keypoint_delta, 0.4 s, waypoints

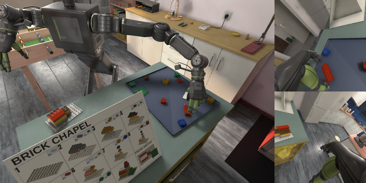R -593 400 627, 0 100 0, -22 0 -98, 96, tips 15 -12 123, 21 106 124, 4 106 125, -13 107 122, -28 104 102. L 275 569 507, -1 100 -1, 11 1 99, 74, tips 15 -2 124, 24 -91 126, 7 -91 126, -10 -40 66, -22 -40 59. Base. Camera 626, 1 69 73, 100 -1 0

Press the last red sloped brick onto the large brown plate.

R500500500499501500499500500 L502511500499500496501500505t500500500i500500500m500500500r500500500l500500500 B500500500
